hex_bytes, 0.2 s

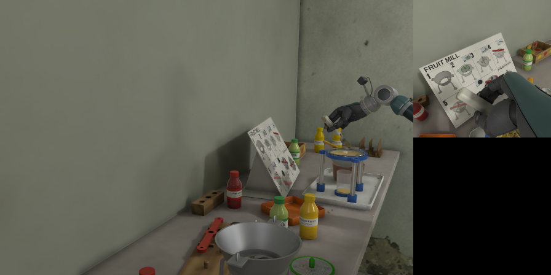R 459 273 1493, -68 70 -22, -30 0 95, 6, tips 15 37 122, 23 58 125, 5 58 124, -10 42 56, -22 42 51. Base. Camera 540, 0 20 98, 100 1 0

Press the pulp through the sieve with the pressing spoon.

7F87F9786806986803FFF800800800800800800800800800800800800800800800800800800
